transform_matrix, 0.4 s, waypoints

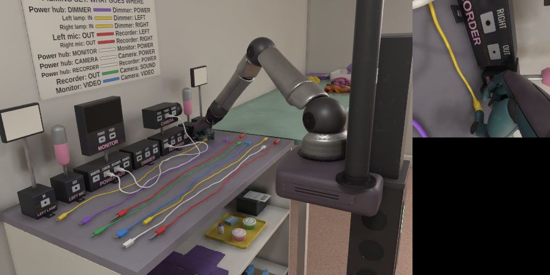R 693 -349 9, 11 -56 -82, 98 19 0, 9, tips 17 29 107, 18 64 107, 6 43 74, -10 40 66, -21 39 60. Base. Camera -195 988 519, 53 -80 -30, -84 -54 -5
matrix: -0.156 0.982 0.110 0.693 0.807 0.191 -0.560 -0.349 -0.570 0.001 -0.821 0.009; gripper: 0.009; thumb: 0.017 0.029 0.107; index: 0.018 0.064 0.107; middle: 0.006 0.043 0.074; ring: -0.010 0.040 0.066; little: -0.021 0.039 0.060
base: 0.000 0.000 0.000

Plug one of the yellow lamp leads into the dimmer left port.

matrix: -0.155 0.982 0.112 0.694 0.806 0.191 -0.560 -0.349 -0.571 0.003 -0.821 -0.002; gripper: 0.000; thumb: 0.017 0.034 0.107; index: 0.019 0.054 0.108; middle: 0.006 0.044 0.074
